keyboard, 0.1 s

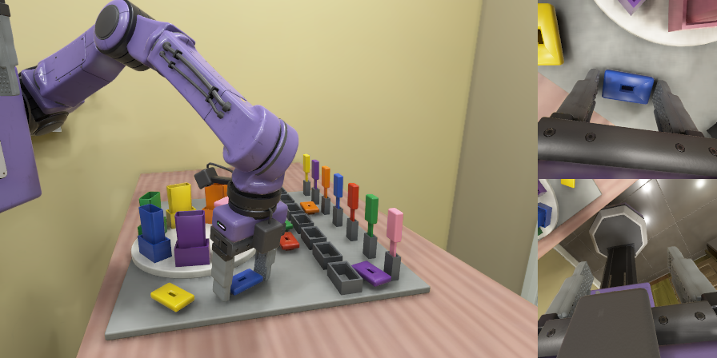R -272 -3 297, 0 100 0, -14 0 -99, 94. L -41 275 439, -14 98 15, 73 0 68, 66. Base. Camera 1174, 0 27 96, 100 1 0

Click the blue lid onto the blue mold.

-
